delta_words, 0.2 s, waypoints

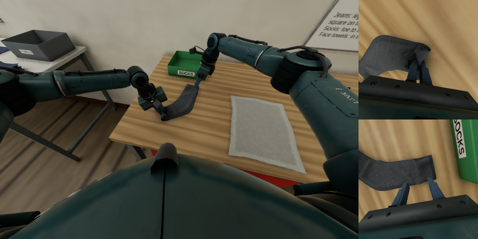R 97 387 553, -26 96 9, 30 -1 95, 48. L -84 434 388, 29 95 10, -90 30 -32, 8. Base. Head -5 52. Camera 1275, 0 79 61, 100 0 0

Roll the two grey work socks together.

R right 0 L right 4 up 14 away 2 tipnear 3 tipleft 7 close 3
